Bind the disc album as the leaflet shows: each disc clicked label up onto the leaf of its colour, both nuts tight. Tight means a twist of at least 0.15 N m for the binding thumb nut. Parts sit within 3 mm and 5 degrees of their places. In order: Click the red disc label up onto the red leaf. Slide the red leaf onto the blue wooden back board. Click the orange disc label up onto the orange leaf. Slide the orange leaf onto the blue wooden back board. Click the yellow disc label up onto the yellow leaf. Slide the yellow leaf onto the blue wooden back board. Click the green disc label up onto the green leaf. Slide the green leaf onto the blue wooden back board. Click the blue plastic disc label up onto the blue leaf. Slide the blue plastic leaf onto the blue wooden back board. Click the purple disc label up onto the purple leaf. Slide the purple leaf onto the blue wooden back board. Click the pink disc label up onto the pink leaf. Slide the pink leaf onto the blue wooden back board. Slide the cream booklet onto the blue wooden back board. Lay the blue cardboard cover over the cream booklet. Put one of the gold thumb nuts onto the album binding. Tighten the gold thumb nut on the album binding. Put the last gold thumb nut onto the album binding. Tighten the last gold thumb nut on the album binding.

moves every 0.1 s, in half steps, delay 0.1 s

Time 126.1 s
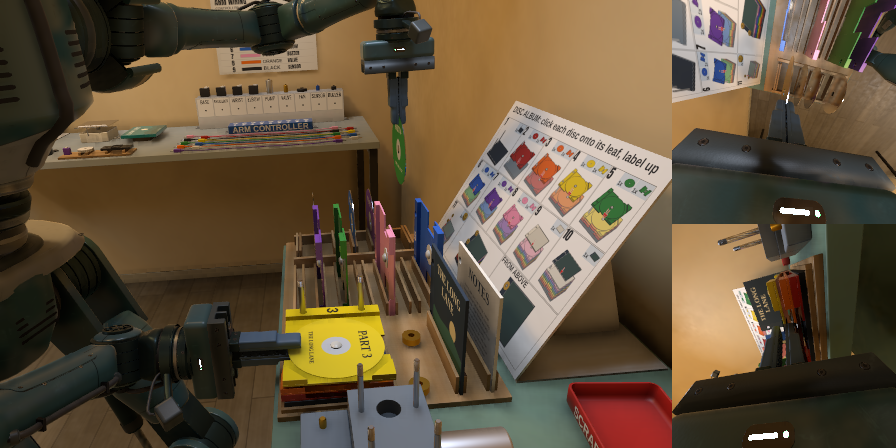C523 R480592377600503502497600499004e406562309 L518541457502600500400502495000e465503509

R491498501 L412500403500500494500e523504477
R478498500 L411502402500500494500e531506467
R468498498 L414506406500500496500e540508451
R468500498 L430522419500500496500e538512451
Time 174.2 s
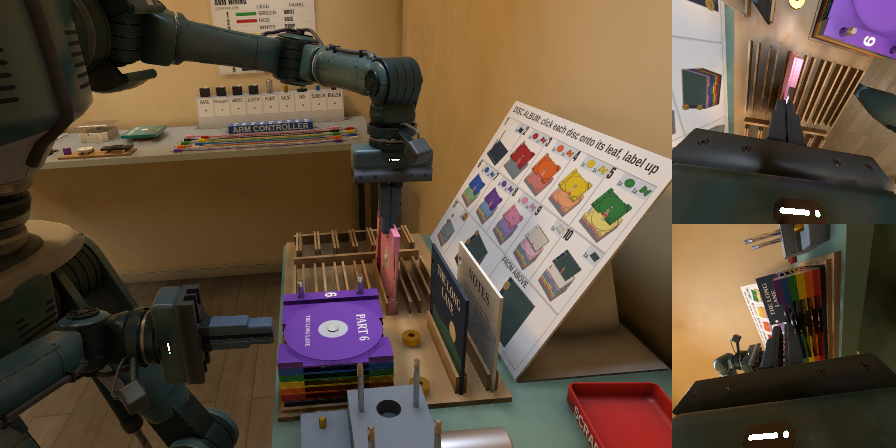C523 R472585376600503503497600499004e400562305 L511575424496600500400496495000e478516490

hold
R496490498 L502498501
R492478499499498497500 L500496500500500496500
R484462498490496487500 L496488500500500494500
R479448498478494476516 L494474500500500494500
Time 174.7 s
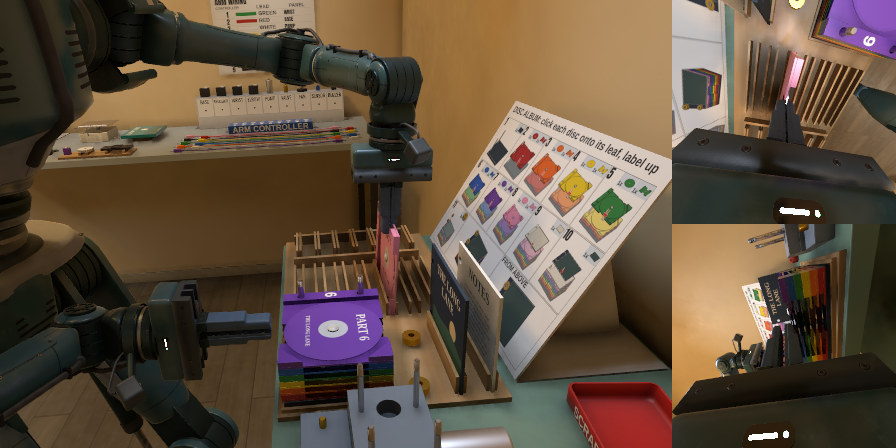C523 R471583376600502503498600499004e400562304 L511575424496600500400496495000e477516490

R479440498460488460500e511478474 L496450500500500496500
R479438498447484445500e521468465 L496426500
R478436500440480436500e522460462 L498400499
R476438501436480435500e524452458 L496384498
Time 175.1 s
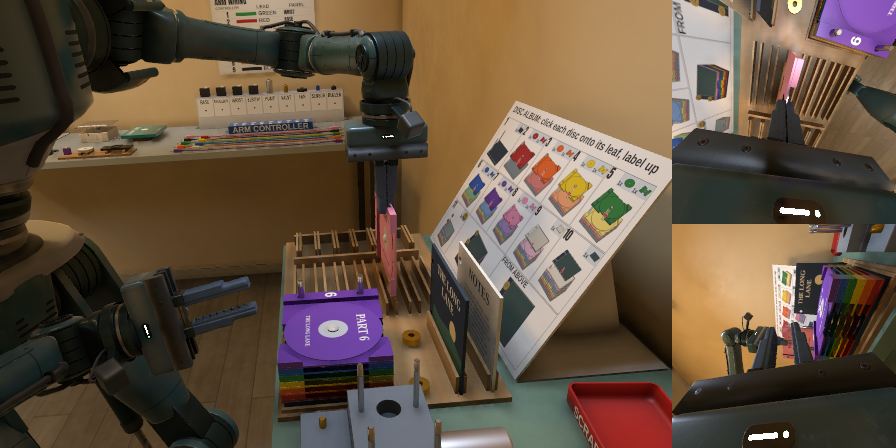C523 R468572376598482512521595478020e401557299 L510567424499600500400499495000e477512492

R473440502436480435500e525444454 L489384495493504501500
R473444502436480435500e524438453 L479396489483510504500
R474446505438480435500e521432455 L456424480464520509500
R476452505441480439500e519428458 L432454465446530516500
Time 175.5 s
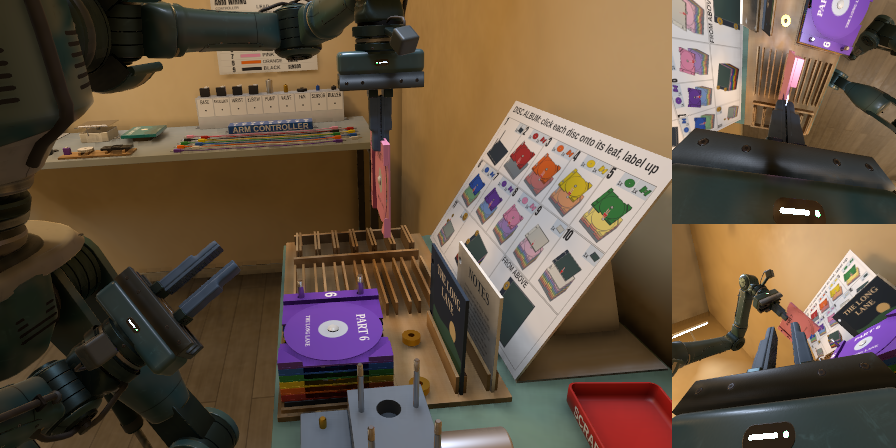C523 R462557376573450546568548445020e406546289 L508541423498600494400498498000e478504492

R484460508455486453500e515442469 L415476458431538519500
R493470512470490468500 L404482454422542522500
R501480513485494485500 L402484455422544522500
R504488510 L405484456424542521500
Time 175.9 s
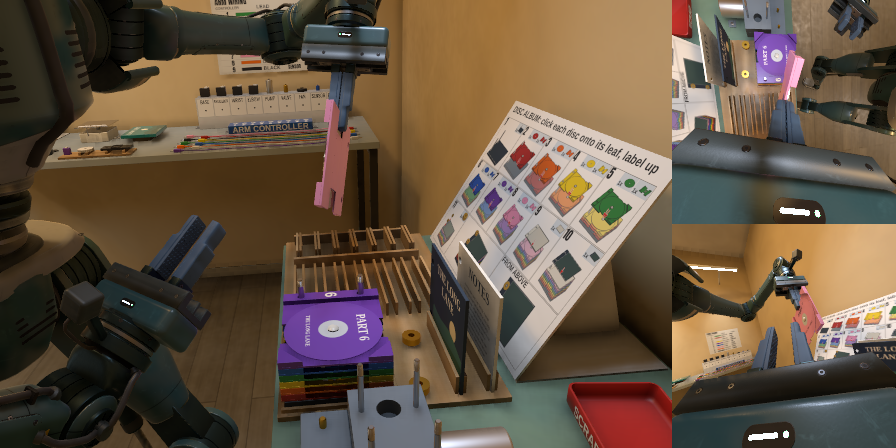C523 R458549378548448571584502445020e410533282 L491534414479585452404492527000e469508504

L425490462439532516500e468524526
L443498470458522513500
L465504479477512508500
L484506487490504502500
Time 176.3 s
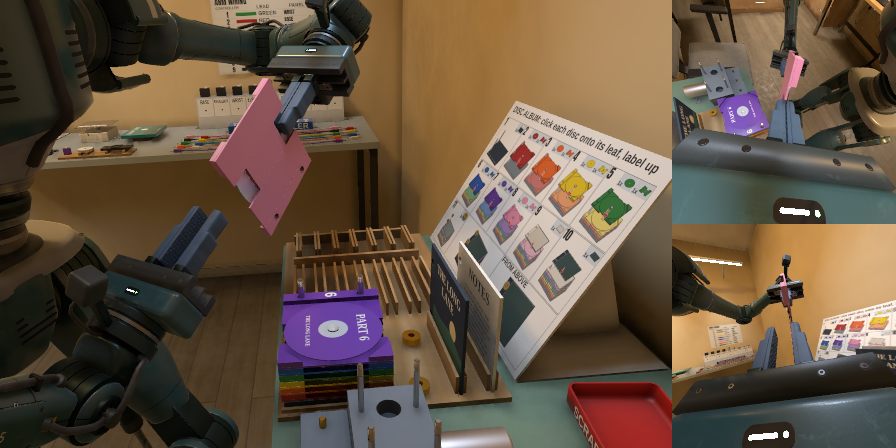C523 R459547379546449573584499446020e411532282 L474531406456554428415499552000e462514510

hold
L499502497
hold
hold
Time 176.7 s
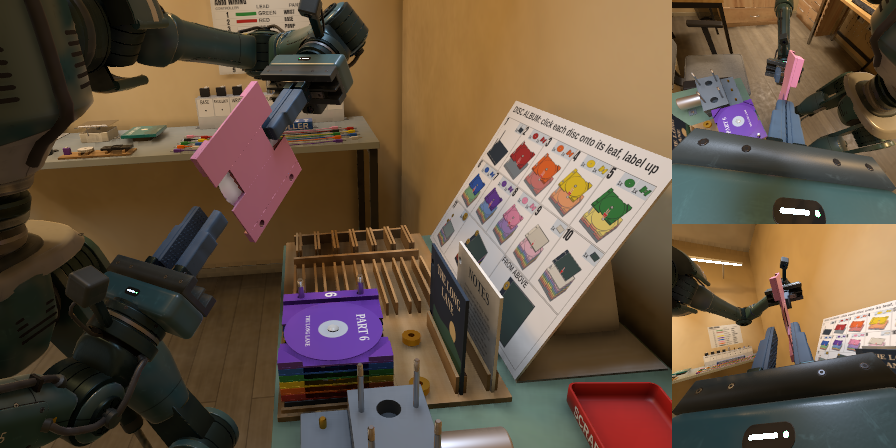C523 R459547379546449573584499446020e411532282 L472532404454550427415500553000e462515510

hold
R505494509500500500496
R512488518
R519480527
R521476533
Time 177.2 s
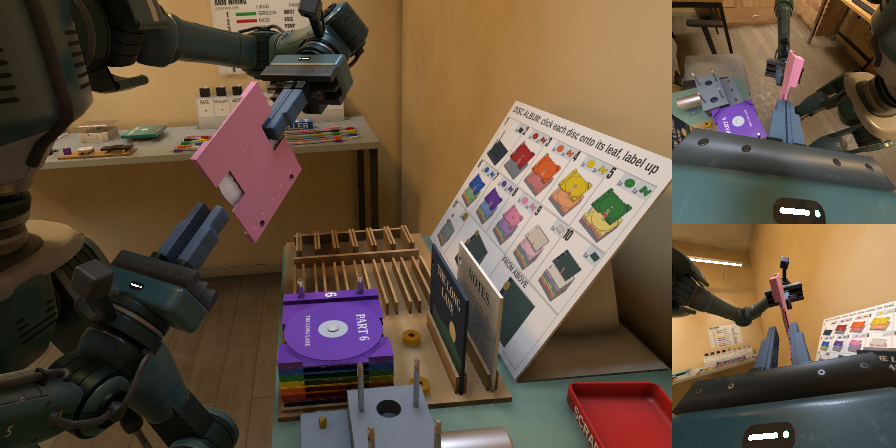C523 R460546381546449573584499446016e412533283 L472532404454550427415500553000e462515510

R517480527
R510488517498500499484
R505494509
R501498503500500500500
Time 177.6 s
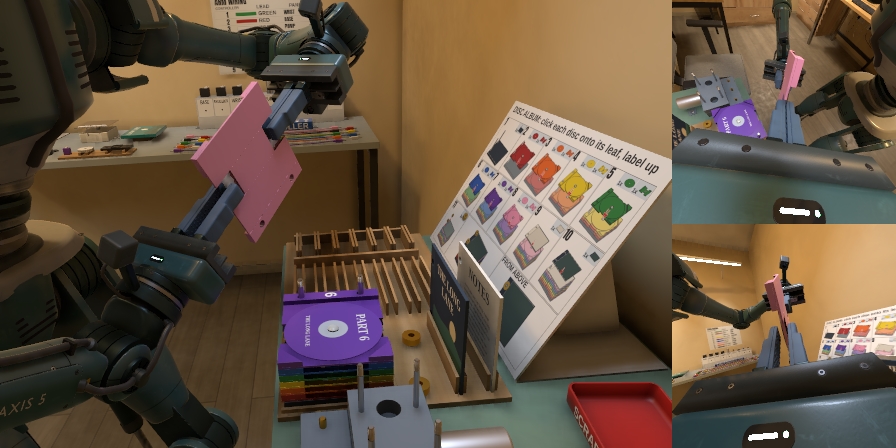C523 R463542387546449573584498446008e415533285 L472532404454550427415500553000e462515510

hold
L498500499500500500518
hold
hold
L500500500
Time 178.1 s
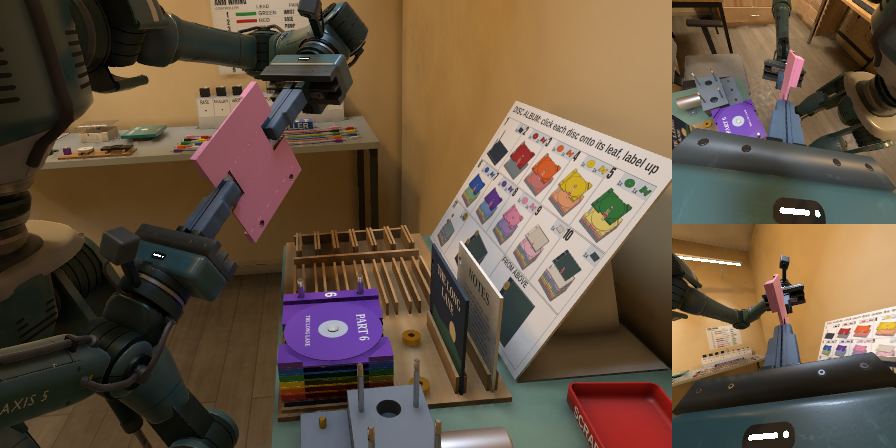C523 R464542387546449573584499446000e415534286 L472532404454550427415500553000e462515510

hold
hold
hold
hold
L502500501
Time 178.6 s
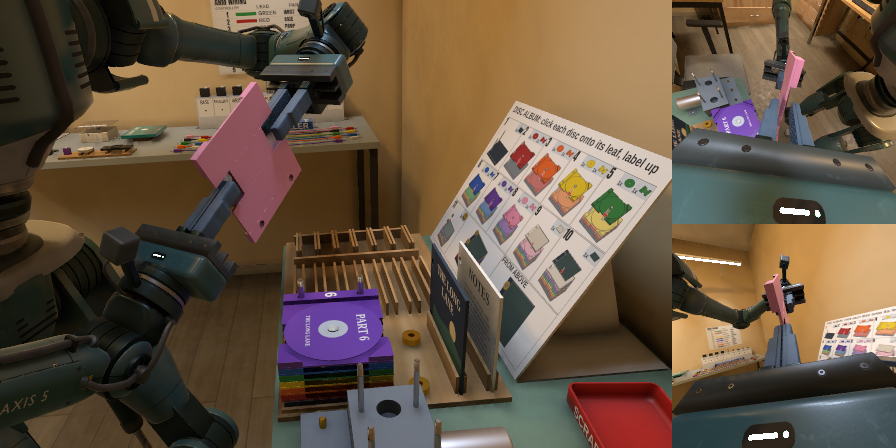C523 R464542387546449573584499446000e415534286 L472532404454550427415500553018e462515510

R500502496502500501500e504496500 L505494509
R498506490507500505500 L511490515502500501500
R502514484517504516500 L518490520507496499500
R509520478529510529500 L522492520512492496500
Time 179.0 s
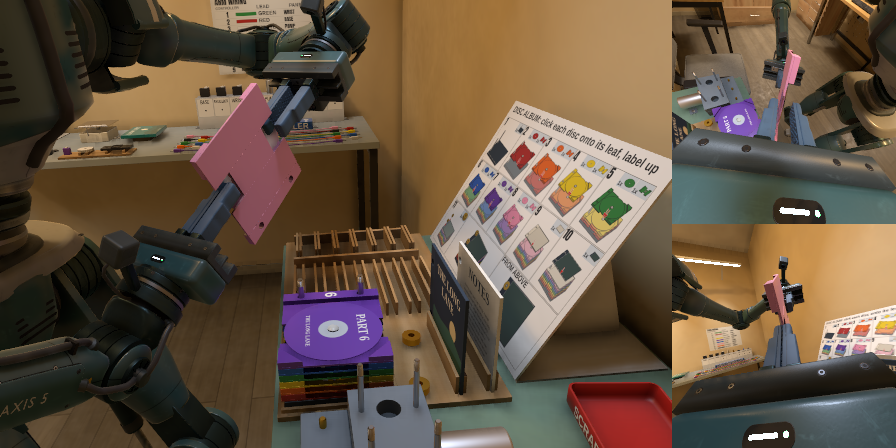C523 R463542386547449572584501446000e415533286 L473531406454550427415500553018e461514510

R521526476543514544500 L521502511519486495500
R529530477554516553500e480554528 L518514499526482494500
R531536476560518559500e480552533 L516522492529482493500
R530538475561518562500e476550531 L517524490530482491500
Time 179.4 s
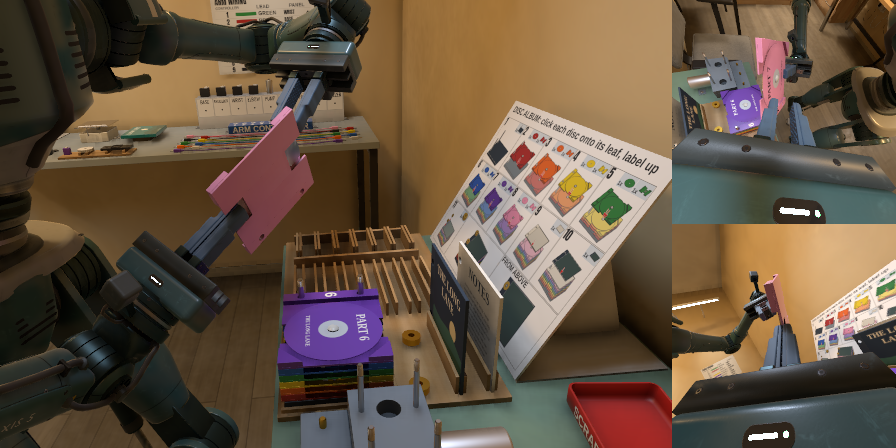C523 R467547382565447555576534444000e411543289 L477531408461560430412496546018e462512510

R530540474563520563500e475546529 L517524490532480491500
R530540475562520560500e478540528 L515522491532480491500
R528544479558518559500e481532525 L516522492532480491500
R525548482555516555500e486524522 L516522492532480491500
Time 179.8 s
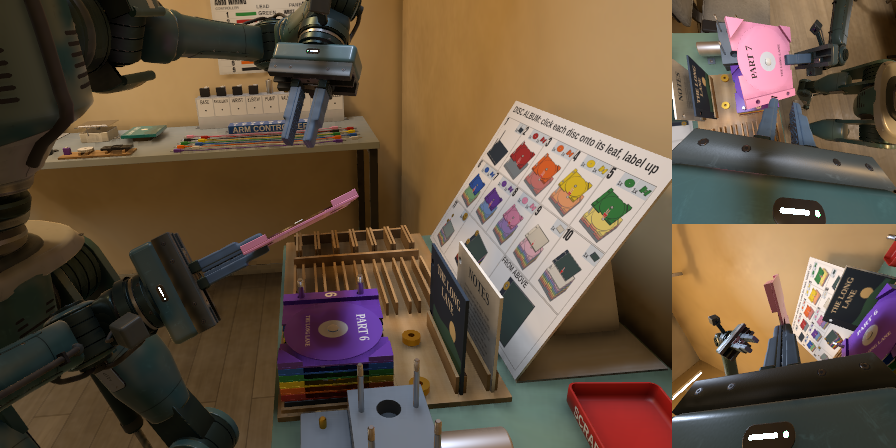C523 R473556376591465522541584464000e406552295 L481536406474577441406493532018e467510505

R522556488545512543500e492520520 L516520492532480491500
R521558496530508527500e496518520 L514520493530480491500
R517556501515504517500e499514517 L514520493530480491500
R509546504e500510515 L516520494532480491500
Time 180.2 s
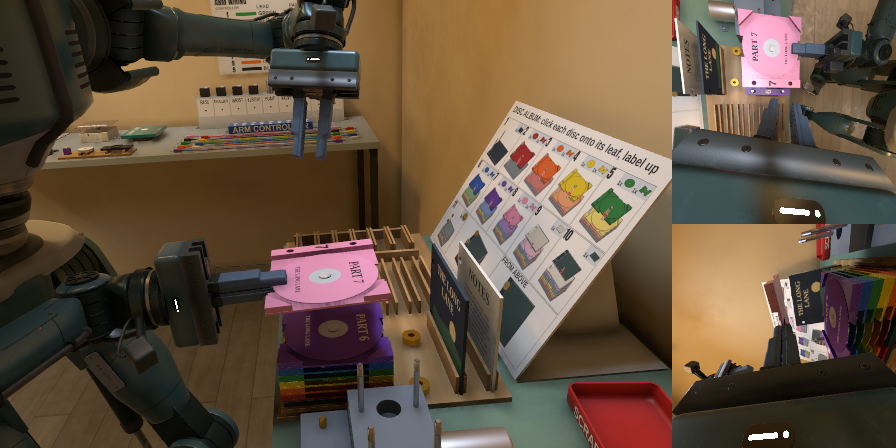C523 R479569373600497504503600498000e404557300 L485541404488591461401493514018e474509497

R505530504 L515518495529480493500
R502516501 L513516495526482494500
R500506500500500500500 L508512497519488495500
L503508497512494496500
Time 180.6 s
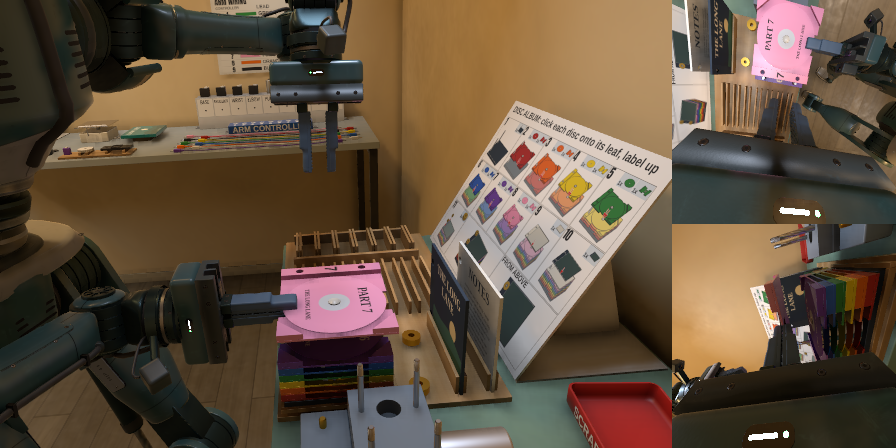C523 R480575373600500503500600500000e403559302 L487545403497598478400497501018e481507487

L503504499
L502502501503498499500
L500500500
hold
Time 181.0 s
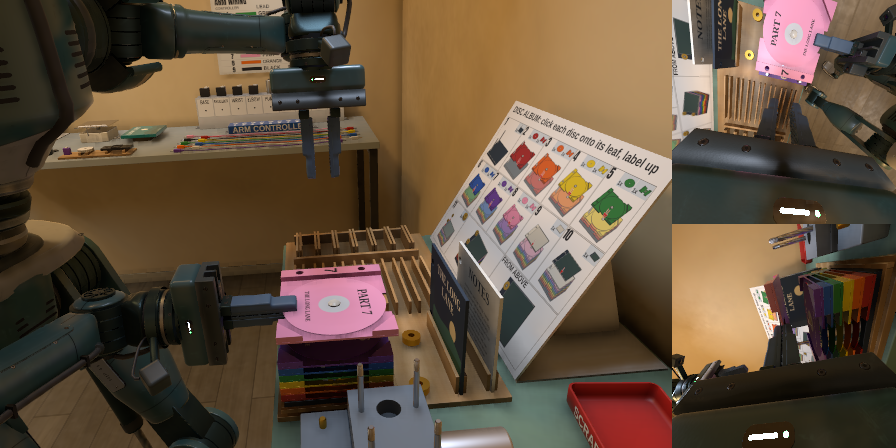C523 R480576373600500503500600500000e403559302 L488546403500599486400500496018e482506484

hold
hold
R501500503 L518504494502500501500
R500500506 L540508486504500502500
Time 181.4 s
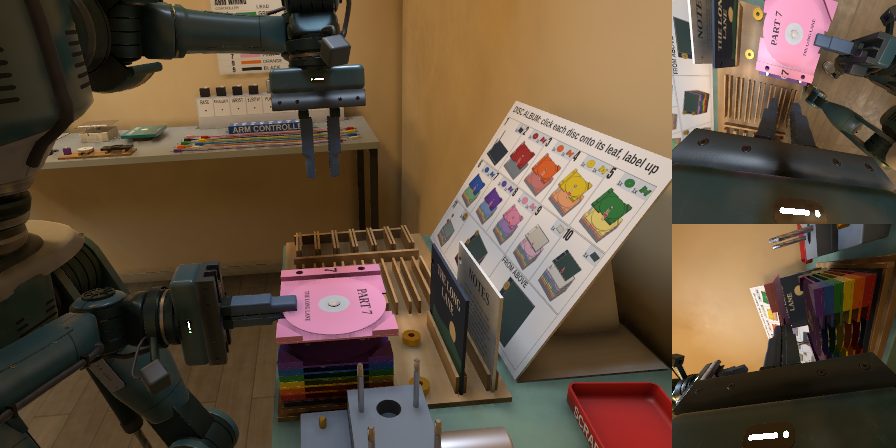C523 R480576373600500503500600500000e403559302 L489546403500599487400500496018e482506484

R500500511 L571512475506500500500
R498500514 L597516469509500499500
R499502513 L612518464509500499500
R501504509 L617520462509500499500e521486418
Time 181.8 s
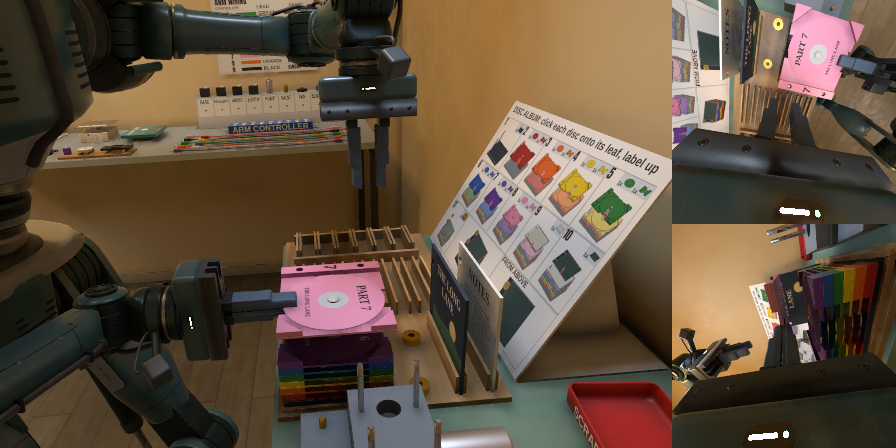C523 R480576376600500503500600500000e404560304 L506549397499600492400499496018e485507475

R500506504 L615526463509500499500
R499508502e503498503 L605532466510500498500
R500512500 L579546476507500499500
R500514500 L552558485505500498500
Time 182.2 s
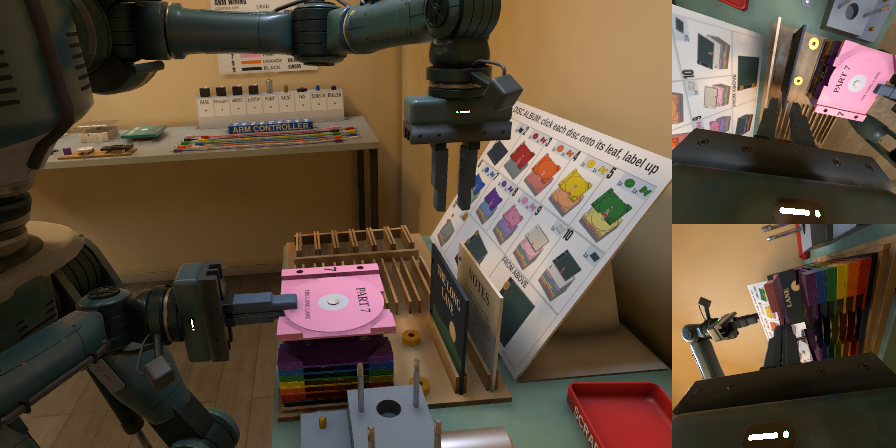C523 R480578377600500503500600500000e404561305 L529555390499600499400499496018e489505456

R499516502 L526556494
R500512500 L508542497
R500508500 L501524498
R500506500 L500510500
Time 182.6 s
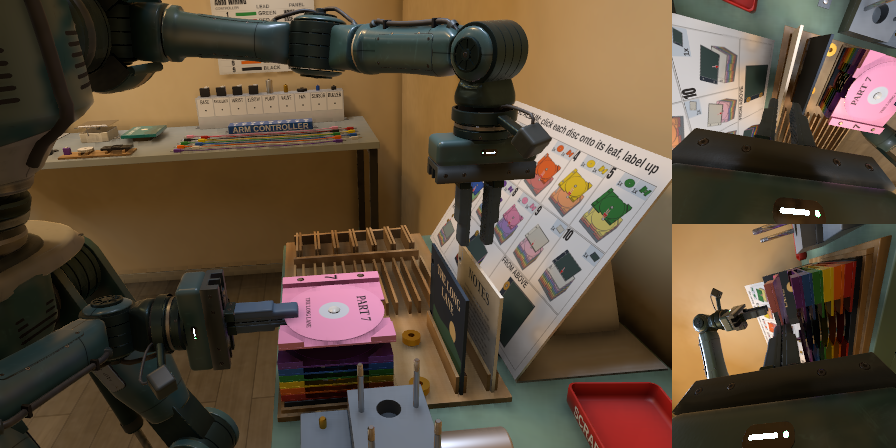C523 R480580377600500503500600500000e404561306 L533566389499600501400499496018e489509449

hold
L500502500
R500500500
hold
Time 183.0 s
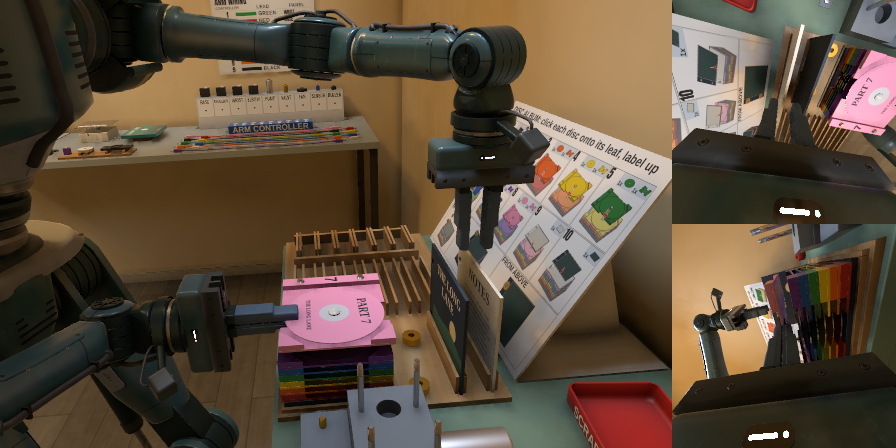C523 R480581377600500503500600500000e404561306 L533566389499600501400499496018e489509449

hold
L500508500500500500497
L500518500
L500530500
L502534501
